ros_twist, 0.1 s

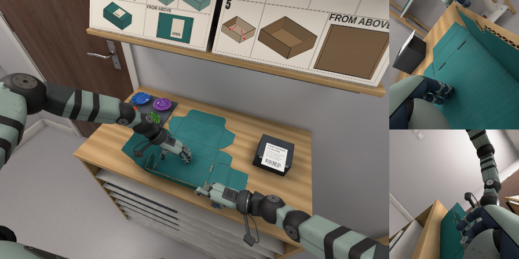R 386 -84 49, 2 56 -83, 3 83 56, 33, tips 13 8 92, 13 70 92, 5 37 62, -8 34 55. L 507 74 13, 3 -2 -100, -21 98 -2, 81, tips 13 9 103, 18 -89 104, 3 -90 105, -11 -90 102. Base. Camera 153 -125 645, 62 22 -75, 36 -93 2

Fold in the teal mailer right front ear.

right_twist: {linear: {x: 0.066, y: -0.010, z: 0.020}, angular: {x: 0.00, y: 0.00, z: 0.00}}
right_gripper: {position: 0.033}
right_thumb: {thumb_x: 0.000, thumb_y: 0.000, thumb_z: 0.000}
right_index: {index_x: 0.000, index_y: 0.000, index_z: 0.000}
right_middle: {middle_x: 0.000, middle_y: 0.000, middle_z: 0.000}
right_ring: {ring_x: 0.000, ring_y: 0.000, ring_z: 0.000}
left_twist: {linear: {x: 0.000, y: 0.000, z: 0.000}, angular: {x: 0.00, y: 0.00, z: 0.00}}
left_gripper: {position: 0.081}
left_thumb: {thumb_x: 0.000, thumb_y: 0.000, thumb_z: 0.000}
left_index: {index_x: 0.000, index_y: 0.000, index_z: 0.000}
left_middle: {middle_x: 0.000, middle_y: 0.000, middle_z: 0.000}
left_ring: {ring_x: 0.000, ring_y: 0.000, ring_z: 0.000}
cmd_vel: {linear: {x: 0.000, y: 0.000}, angular: {z: 0.00}}
